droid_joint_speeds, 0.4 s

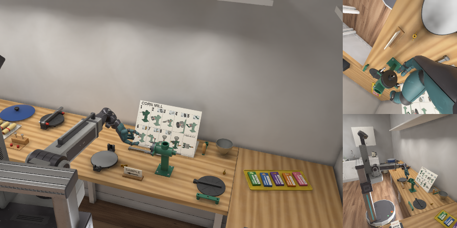R joints 12 87 39 -53 -86 -92, 513 -302 199, -12 -99 0, -4 1 -100, 51, tips 15 14 122, 24 80 123, 7 81 122, -9 31 75, -18 32 67. Torso joints 697. Base. Camera -996 -624 1285, 86 7 -51, 12 -99 5

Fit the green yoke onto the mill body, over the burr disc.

[0.50, 0.47, 0.040, 0.43, -0.04, -0.18, 0.45, 0.000, 0.000, 0.000, 0.000, 0.000, 0.000, 0.000, 0.000, 0.000, 0.001, -0.001, 0.003, -0.002, -0.001, 0.004, 0.000, 0.000, 0.000, 0.000]
